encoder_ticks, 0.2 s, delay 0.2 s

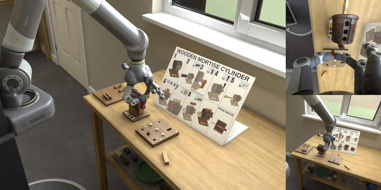R joints 33 17 -10 116 -8 52 -47, 421 -313 921, 5 -2 -100, 97 -22 5, 3, tips 0 -15 158, 30 100 174, 0 11 161, -30 101 174. Torso joints 693. Camera -364 -1014 1597, 64 56 -52, 66 -75 0
2425,2243,1937,3370,1963,2634,1510,3,0,-15,158,30,100,174,0,11,161,-30,101,174,693

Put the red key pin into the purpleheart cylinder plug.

2358,2204,1952,3345,1918,2710,1586,0,0,-11,156,30,100,174,0,6,158,-30,100,174,693
